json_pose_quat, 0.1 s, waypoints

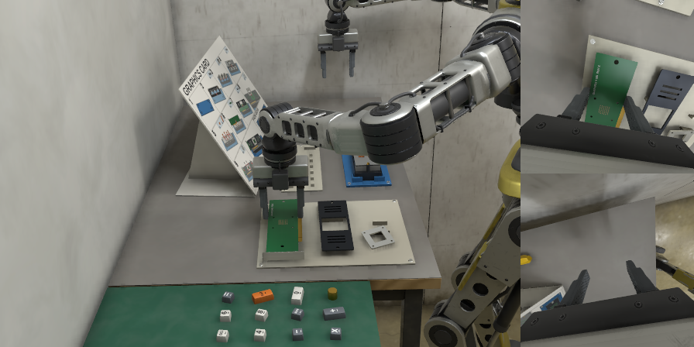R 560 -214 121, 0 0 -100, -88 -48 0, 67. L 401 407 35, 1 0 -100, -88 -47 0, 61. Base. Camera -186 1391 722, 48 -75 -46, -86 -51 -7
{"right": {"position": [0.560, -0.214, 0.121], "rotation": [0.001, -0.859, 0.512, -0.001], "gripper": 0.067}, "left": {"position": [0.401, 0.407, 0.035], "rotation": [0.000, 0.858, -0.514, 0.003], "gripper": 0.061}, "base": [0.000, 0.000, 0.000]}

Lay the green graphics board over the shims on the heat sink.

{"right": {"position": [0.560, -0.215, 0.121], "rotation": [0.002, -0.859, 0.512, 0.000]}, "left": {"position": [0.401, 0.407, 0.045], "rotation": [-0.001, 0.858, -0.514, 0.005], "gripper": 0.051}}
